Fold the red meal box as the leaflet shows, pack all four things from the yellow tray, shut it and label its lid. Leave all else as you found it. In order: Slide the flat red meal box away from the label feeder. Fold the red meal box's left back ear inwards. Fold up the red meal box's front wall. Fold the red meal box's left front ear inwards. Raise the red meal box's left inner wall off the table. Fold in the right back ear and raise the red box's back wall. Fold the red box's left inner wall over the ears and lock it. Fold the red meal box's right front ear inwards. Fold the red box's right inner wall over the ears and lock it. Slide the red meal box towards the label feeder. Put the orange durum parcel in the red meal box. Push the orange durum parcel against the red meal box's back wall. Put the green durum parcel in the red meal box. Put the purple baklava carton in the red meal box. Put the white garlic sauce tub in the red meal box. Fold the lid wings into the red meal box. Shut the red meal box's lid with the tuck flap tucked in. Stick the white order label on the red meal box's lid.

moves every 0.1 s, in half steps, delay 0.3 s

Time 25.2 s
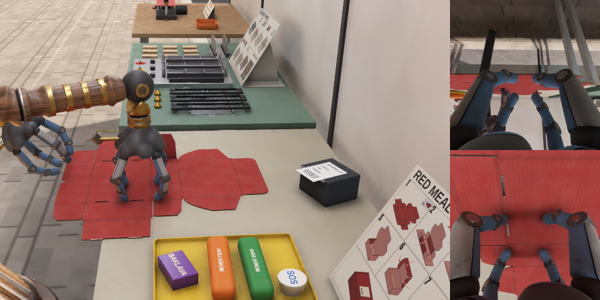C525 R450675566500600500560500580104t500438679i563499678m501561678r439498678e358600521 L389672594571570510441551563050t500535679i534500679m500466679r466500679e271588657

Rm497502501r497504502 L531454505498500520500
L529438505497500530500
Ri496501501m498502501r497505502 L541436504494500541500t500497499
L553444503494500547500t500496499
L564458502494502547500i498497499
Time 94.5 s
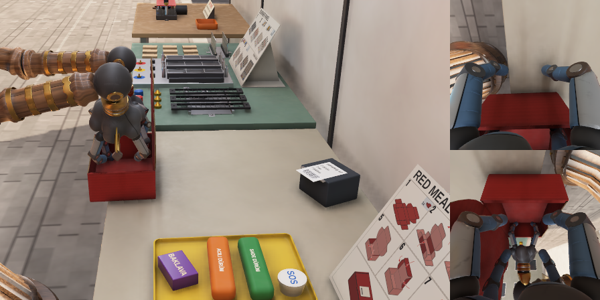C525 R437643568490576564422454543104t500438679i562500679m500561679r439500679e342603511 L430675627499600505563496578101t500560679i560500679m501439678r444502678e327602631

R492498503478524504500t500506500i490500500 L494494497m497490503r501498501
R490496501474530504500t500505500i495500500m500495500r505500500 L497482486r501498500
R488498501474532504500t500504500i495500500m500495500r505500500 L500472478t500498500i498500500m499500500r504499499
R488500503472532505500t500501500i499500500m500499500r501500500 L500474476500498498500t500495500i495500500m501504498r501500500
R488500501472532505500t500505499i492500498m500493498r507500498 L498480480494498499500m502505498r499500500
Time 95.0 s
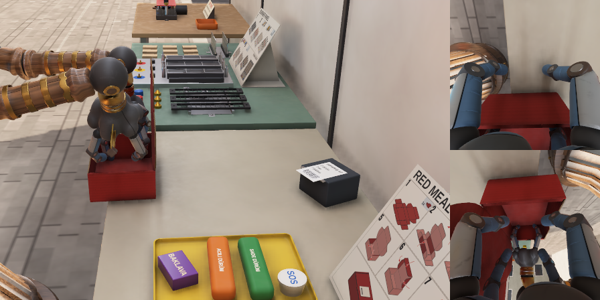C525 R437643568495581558427457554094t500444679i556500679m500558679r442500679e339603511 L430674627498600507562496578106t500562679i561500679m500436680r444500679e327603630

R490500503474530504500t500501500i499500500m500498500r502500500 L499486486490498499500t500495500i495500500m501506498
R492500503474530504500t500503499i496500499m500495499r505500499 L499486488490496499500t500495500i495500500m501506499
R492500503472530505500t500499501i502500501m500501501r499500501 L499490490492496499500t500495500i495500500m500505500
R490502503472530505500 L499492492494498499500t500495500i495500500m500505500
R490502503472530505500m500501501 L497496494t500495500i496500500m500505500
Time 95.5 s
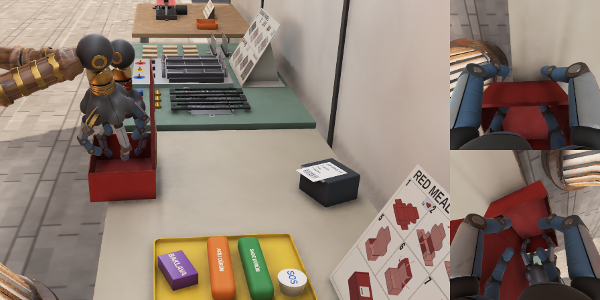C525 R435643567505593535450472582083t500449678i550500678m500551678r449500678e335603510 L430668621499600505561497579100t500557679i557500679m500437679r445500679e327602630

R492500503474530504500 Lt500495500i496500500m500505500
R494500505480524504500 Lt500495500i496500500m500505500
R496500502486516501500 Lt500495500i496500500m500505500
R496500500492508501500 Lt500496500i496500500m500505500
Lt500496500i496500500m500505500
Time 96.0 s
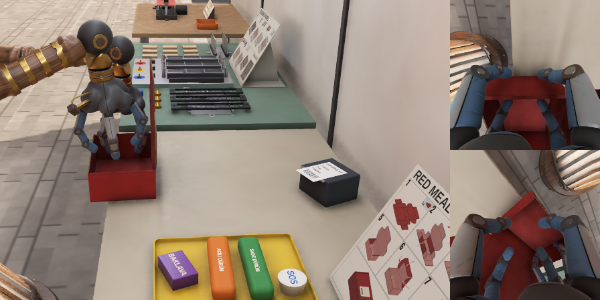C525 R433644567508599508478494597084t500448679i551500679m500552679r448500679e340603514 L430666619500600500560500580084t500548679i550500679m500444679r445500679e327602630

Lt500496500i496500500m500505500
Lt500496500i496500500m500505500
Lt500496500i496500500m500505500
Lt500496500i496500500m500505500
Lt500496500i496500500m500505500
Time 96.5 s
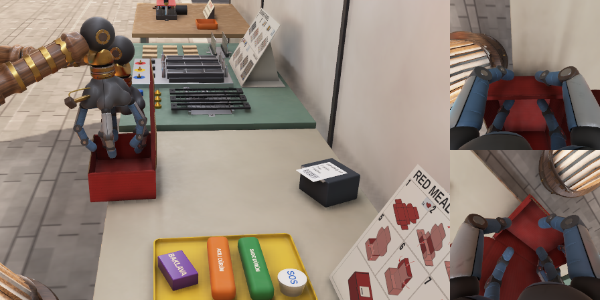C525 R433644567507600501486500599084t500448679i551500679m500552679r448500679e342602515 L430666619500600500560500580070t500541679i544500679m500452679r445500679e327602630

Lt500496500i496500500m500505500
Lt500496500i496500500m500505500
Lt500496500i496500500m500505500
Lt500496500i496500500m500505500
Lt500496500i496500500m500505500
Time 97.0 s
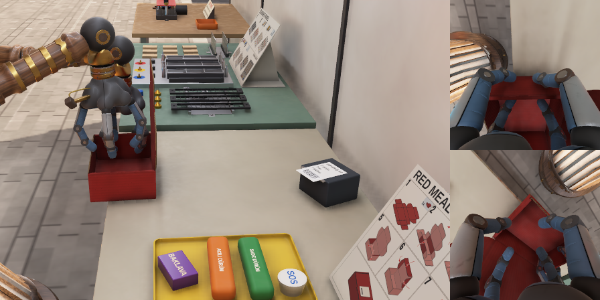C525 R433644567507600501486500599084t500448679i551500679m500552679r448500679e342602515 L430666619500600500560500580056t500535679i538500679m500459679r445500679e327602630

Lt500496500i496500500m500505500
Lt500496500i496500500m500505500
Lt500496500i495500500m500505500
Lt500495500i495500500m500505500
Lt500495500i495500500m500505500
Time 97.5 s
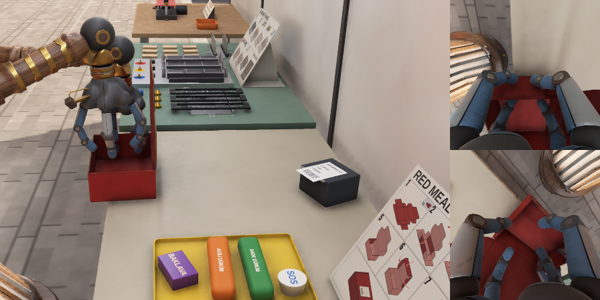C525 R433644567507600501486500599084t500448679i551500679m500552679r448500679e342602515 L430666619500600500560500580043t500529679i533500679m500466679r445500679e327602630

Lt500495500i495500500m500505500
Lt500495500i495500500m500506500
Lt500495500i495500500m500506500
R504498500 L504498500t500495500i495500500m500506500
R514498499 L514498501t500499500i495500500m500506500
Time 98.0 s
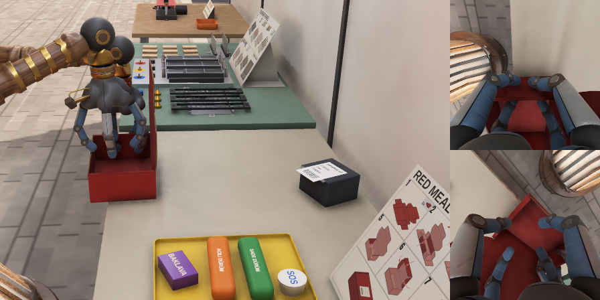C525 R433644567507600501486500599084t500448679i551500679m500552679r448500679e342602515 L430666619500600500560500580029t500522679i526500679m500474679r445500679e327602630

R542498498 L544498500i495500500m500501499
R570498500500502500500 L574498499500502500500i494500500
R590498500 L594498499i497500500
R596498499500502500500 L600498499500502500500t500491495i489500493m500514493r512500497
R586498498 L592496500500502498500t500483490i477500484m501527485r526500492
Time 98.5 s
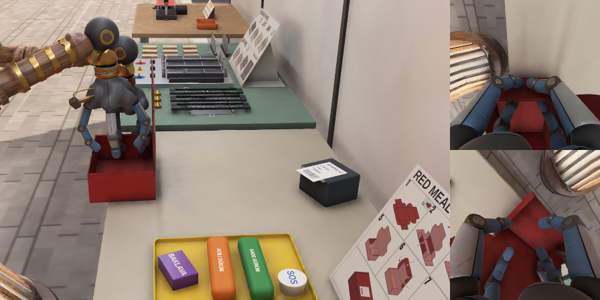C525 R437644567507600501486500599084t500448679i551500679m500552679r448500679e345602517 L435666619500600500560500580019t500518679i519500679m500480680r445500679e332602629

R572498497500502498500 L576496499500502498500t500477485i469499476m501535477r535500486e577474485
R546498498 L548496500t500481488i474497481m504531480r525500490
R524498500 L524498498t500482488i475497481m506529480r511500496
R508498499 L508498499m507529480r501501501
Lm508530479
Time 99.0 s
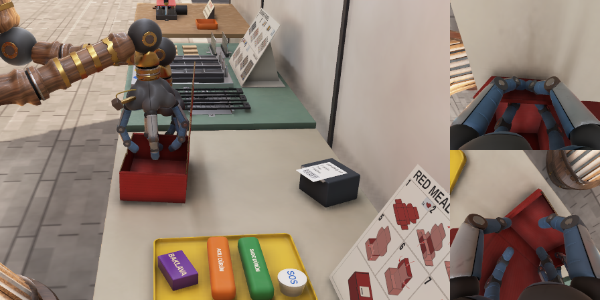C525 R462644567506600501488500599084t500448679i551500679m500552679r448500679e365598525 L461666619499600500562501579007t500512676i511503675m495485676r468500672e357596626

hold
L498500500m509529480
hold
Lm510529480
L496498500
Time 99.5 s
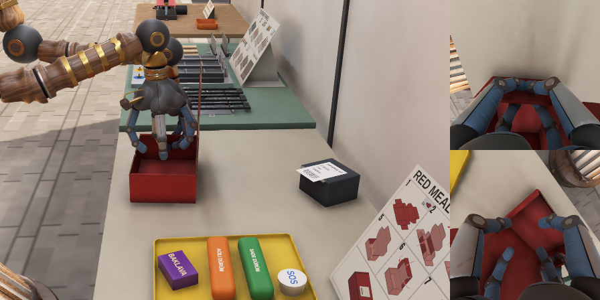C525 R465644567507600501488500599084t500448679i551500679m500552679r448500679e367597526 L464666619500600500562500579006t500512676i510503675m495486676r476499669e360595625

R498498498 L494496503m511529480r501500500
L496496502
Lr501500499
Lm512529480
hold
B502498500
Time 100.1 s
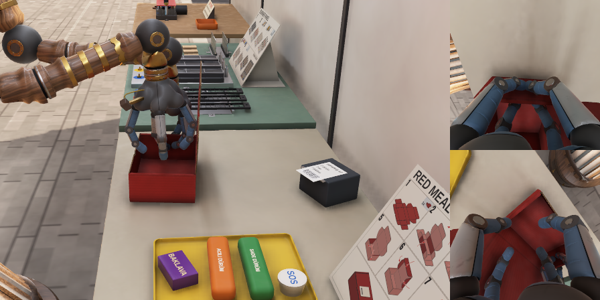C525 R465644567507600501488500599084t500448679i551500679m500552679r448500679e367597526 L464666620500600500562500579006t500512676i511503675m495486676r476499669e360595625

Li475497481m513529480r501501500 B509492500
B520482500
Lm513528481r500501500 B530473500
Li474496481 B536467500
Lm513528481 B537466500
R496498498 B535469500
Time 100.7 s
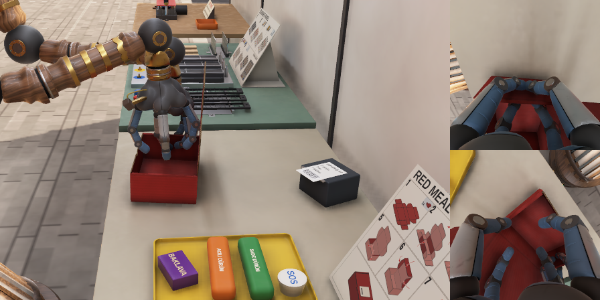C525 R469643564507600500488501599084t500448679i551500679m500552679r448500679e372597523 L468666617500600500561500579006t500512676i511503675m496486676r476499669e365595622

Rr500499500 Lm514527481 B528475500
Li474496480 B517484500
Lm514527482
Lm515527482
Rr500501500 Lr500501500
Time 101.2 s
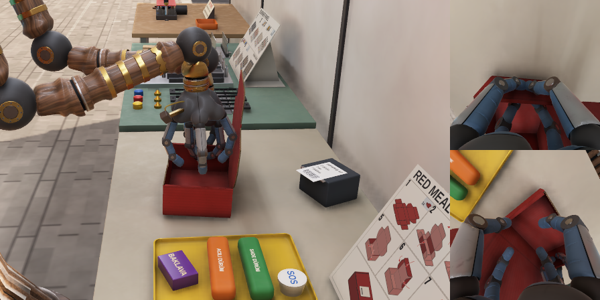C525 R492645548506600501488500599084t500448679i551500679m500552679r448500679e392597508 L491666602499600500562500579006t500512676i511503675m496486676r476499669e386595608

R500498500500502500500
L506502497500502500500
Li473495479r499502500
Lm516527481
R496498500 Lm516527482
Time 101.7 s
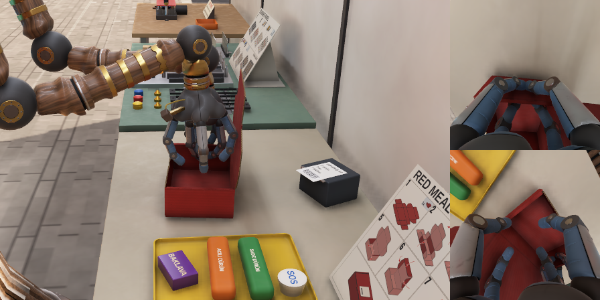C525 R491644549507600500488500599084t500448679i551500679m500552679r448500679e394597507 L490666602500600500561500579007t500512676i511503675m496486677r476499669e387595607

Rr500499500
Lm517526482
R493498489500496500500 Lt500487492i480496486m512520488r500501500
R469500447500484502500 Lt500496498i494499496m504506497r500501500
R445502403498474502500 Lt500501500i501500500m500499500r499500500
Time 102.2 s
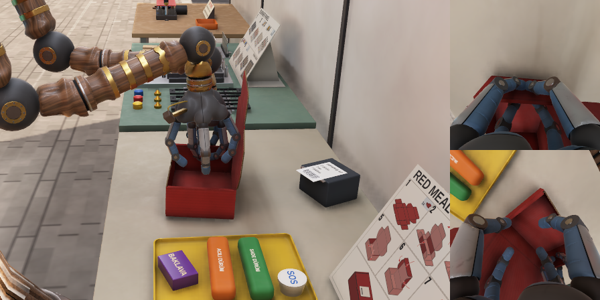C525 R492644548507600501489500599084t500448679i551500679m500552679r448500679e394597507 L491666601500600500562500578007t500512676i511503675m496485677r475499669e387595607

R433502386498470502500 Lt500501500i501500500m500499500
R439502385498468502500 Lt500502499i501500499m501499499r498500500
R466502387498468504500 Lt500502499i501500499m501498499r497500500
R496502388498466504500 L500494500t500509500i509499500m502491500r490500503
R530500389496466504500 L500472502t500514501i521498502m504481501r479501507
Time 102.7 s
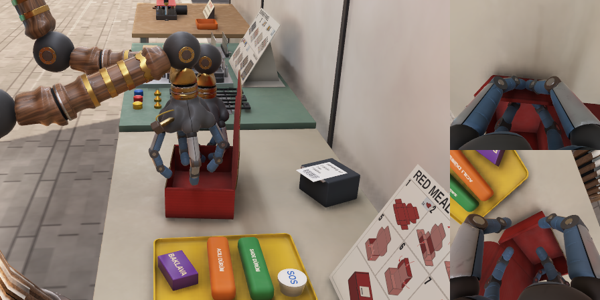C525 R483644531506600501472500596084t500448679i551500679m500552679r448500679e382601500 L491666601500600500562500578011t500514677i513503676m495483677r474499669e387595607

R556500388496466502500 L500444502t500508502i512498503m503491502r488501507
R566498390496464502500 L499418506t500504502i506498502m502497501r493501505
R569500395496464502500 L496404520500502498500m501503501r499500503
R579508422496470502500 L492416561501506488500t500501501i499499501r500500502
R582514454496476500500 L487436598502510478500r502500501
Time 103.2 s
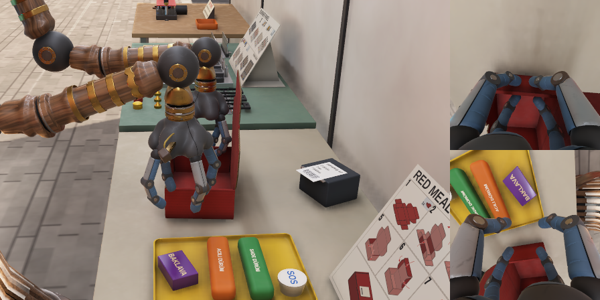C525 R485645500502600502442500582084t500448679i551500679m500552679r448500679e382601495 L492660601500600500562500578037t500526677i528502677m499469678r458500675e387595607

R551506481 L486448616502512474500r503500500
R514498499498496498500 L488456610502512476500r504500500
L490474567501508486500r504500501
R498498502 Lr505500501
Lr505500500
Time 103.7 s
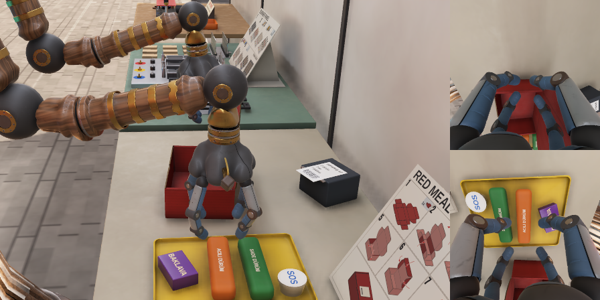C525 R504648481499600501424499565084t500448679i551500679m500552679r448499679e402596494 L491639619515599500567490574036t500527679i528500679m500472679r458500678e379598612

L500500498r505500500
Lr505500500
Lr505500500
R498496502 Lr505500500
R498496502 Lr504500500
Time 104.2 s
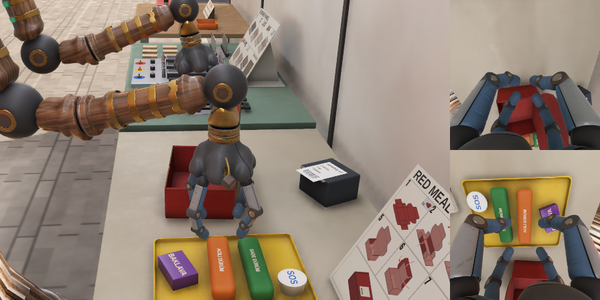C525 R504648481500600500423500564084t500448679i551500679m500552679r448499679e402596494 L490636628521598500568485571035t500527679i528500679m500472679r465500679e376598614

Lr503500500
hold
hold
R500542496
R501586494
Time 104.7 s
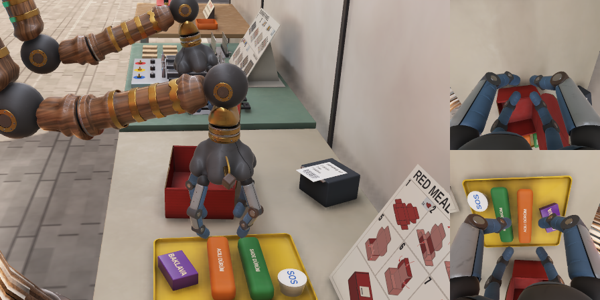C525 R504647481500600500423500564084t500448679i551500679m500552679r448499679e402596494 L490636628521598500568485571035t500527679i528500679m500472679r471500679e376599614

R499600494500498500500
R498592498
R496566500
R496536500
R496514500r499500500
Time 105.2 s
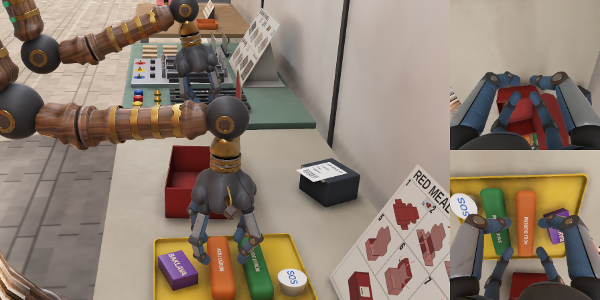C525 R505665480499600500423499563084t500448679i551500679m500552679r448499679e401596493 L490636628521598500568485571035t500527679i528500679m500472679r472500679e376599614

hold
hold
Rt500504500i497500500m500497500r502500501
Rt500506500i495500500m500495500r504500500
Rt500506500i495500500m500495500r505500500
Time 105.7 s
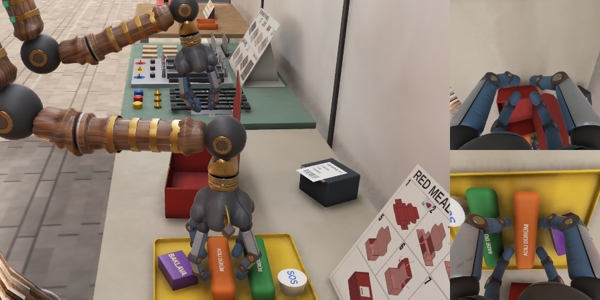C525 R504672480500600500423500563084t500448679i551500679m500552679r449500679e401596493 L490636628521598500568485571035t500527679i528500679m500472679r472500679e376598614

Rt500506500i495500500m500495500r506500500
Rt500506500i500500499m500495500r505500500
Rt500501500m500499500r501500500
Rt500503498i494499498m500495498r504500498
Rt500506497i488499497m499490496r508500497
Rt500509496i485499496m499487495r512500496
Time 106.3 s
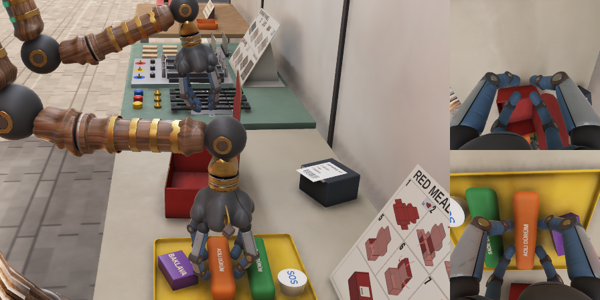C525 R504672480500600500423500563071t500456680i548501679m501546680r454500679e401596493 L490636628521598500568485571035t500527679i528500679m500472679r472500679e376598614

Rt500508497m499488496
Ri488498497r511502497
Rm498491498r510503497
R498490500i489497497
R498464500
R498434500
R500408502i489496497r509504497
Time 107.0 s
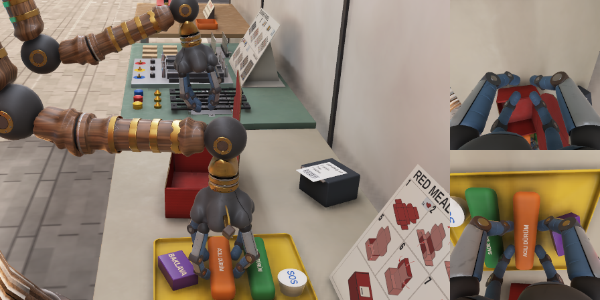C525 R504672480500600500423500564066t500457678i545502678m501543678r457498678e401596493 L490636628521598500568485571035t500527679i528500679m500472679r472500679e376599614

R498402502
R498436500
R498478500i489495496m497490497r509505497
hold
hold
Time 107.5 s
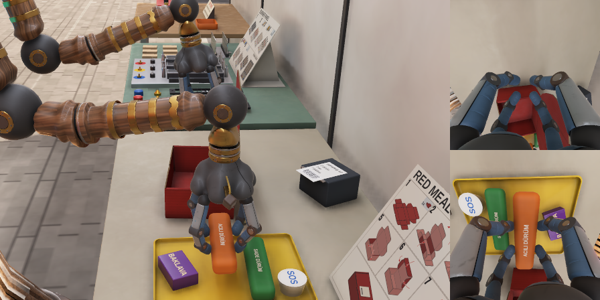C525 R504654480501600500423500564066t500457678i545502679m501543678r457499678e401596493 L490636628521598500568485571035t500527679i528500679m500472679r472500679e376598614

hold
hold
R498496498i489494497m496490497
hold
R498498500
hold
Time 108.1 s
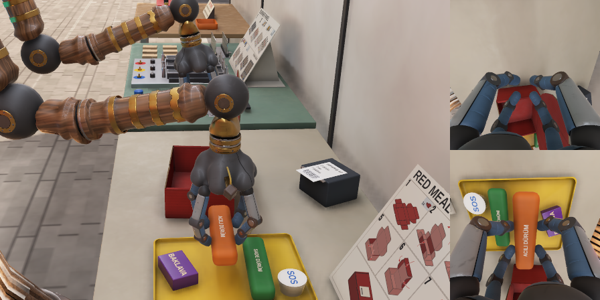C525 R504652480500600500423500563066t500457678i545501678m502543678r457499678e402596493 L490636628521598500568485571035t500527679i528500679m500472679r472500679e376599614

Ri488493496m495491497r509506497
hold
R490480519
R479454552500502500500
R459450584
R439472602500504500500
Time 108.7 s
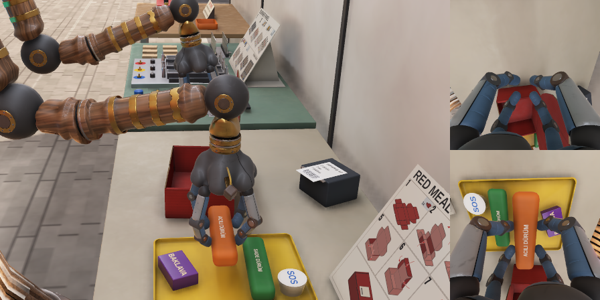C525 R504652481500600500423500564066t500457678i545501679m502543678r457499678e402596493 L490636628521598500568485571035t500527679i528500679m500472679r472500679e376599614

R427492607500504500500
R425500607m494490497
R436500610500502502500
R456500614502504502500
R485500618502504500500
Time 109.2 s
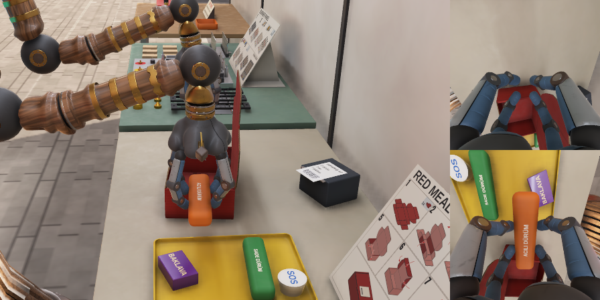C525 R490644505501600499425501566066t500457678i545501679m502543678r457499678e390599497 L490636628521598500568485571035t500527679i528500679m500472679r472500679e376599614

R511500621
R530498626502502502500e560482547
R536498625502504502500
R533500623m493490496r509507497
R531504618502502498500
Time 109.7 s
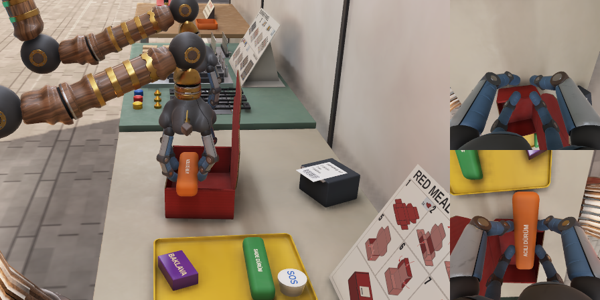C525 R485645538500600499426501568066t500457678i545501679m501543678r457499678e388600501 L490636628521598500568485571035t500527679i528500679m500472679r472500679e376598614

R522524590502502498500
R512556547
R503584514
R500594498
R497582494
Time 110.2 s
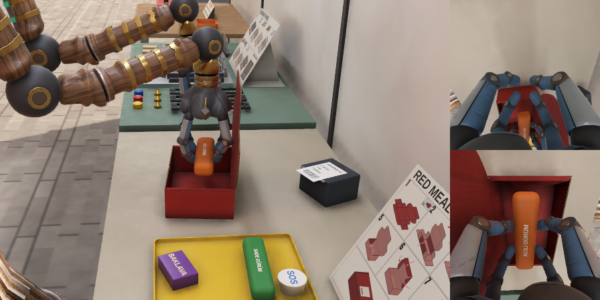C525 R493650568499600499428500570066t500457678i545501679m501543678r457499678e403593515 L490636628521598500568485571035t500527679i528500679m500472679r472500679e376599614

R499560494
R499536494t500503499i494496498m496495498r505504498
R500514496t500501500i499500500m500499500r501500500
R498502498t500499500i501500500m500501500r499500500
Rt500498500i502499500m500502500r498501500
